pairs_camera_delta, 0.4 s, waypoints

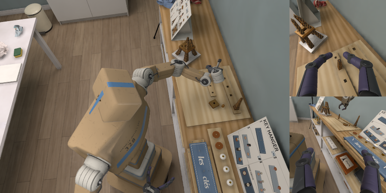R 92 439 1196, 52 -55 65, 85 25 -46, 126, tips 0 -74 146, 0 74 147. L 485 -208 1486, 19 -37 91, 97 23 -10, 28, tips 0 22 146, 0 -22 147. Base. Camera 1381, -9 -50 -86

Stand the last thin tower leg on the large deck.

R: position x=+0 y=+0 z=+0 rotation rx=+0.0 ry=+0.0 rz=-0.1 | L: position x=+3 y=-4 z=+17 rotation rx=+0.9 ry=-4.4 rz=-5.3 index index_x=+0 index_y=+0 index_z=+0 | base forward=+0 left=+0 turn_left=+0.0
